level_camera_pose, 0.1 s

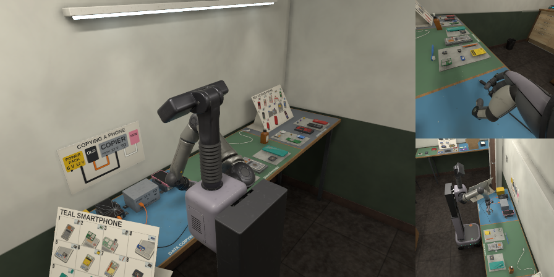R -116 833 1140, -13 73 67, 98 21 -3, 15, tips 14 20 91, 14 59 91, 5 36 62, -9 34 56. Base. Camera 917, -2 44 90, 100 5 0
R471708535487573567598521497015t500500500i500500500m500500500r500500500 B500500500

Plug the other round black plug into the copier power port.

R482713533507583556598505480015
